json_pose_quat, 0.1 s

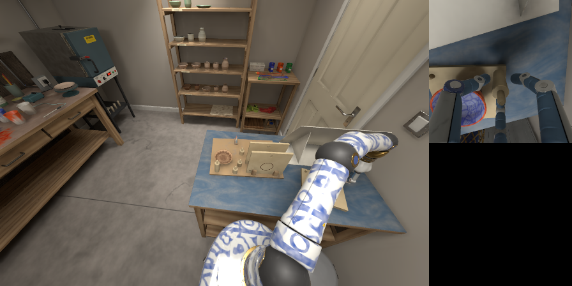R 498 -456 80, 4 -9 -100, -71 -71 3, 42, tips 0 -29 147, 25 14 146, -25 15 146. Base. Camera 20 161 720, 70 9 -71, 12 -99 0
{"arm": {"position": [0.498, -0.456, 0.080], "rotation": [0.033, 0.923, -0.382, 0.035], "gripper": 0.042, "thumb": [0.000, -0.029, 0.147], "index": [0.025, 0.014, 0.146], "middle": [-0.025, 0.015, 0.146]}, "base": [0.000, 0.000, 0.000]}

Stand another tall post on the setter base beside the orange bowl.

{"arm": {"position": [0.498, -0.456, 0.095], "index": [0.026, 0.014, 0.146]}}
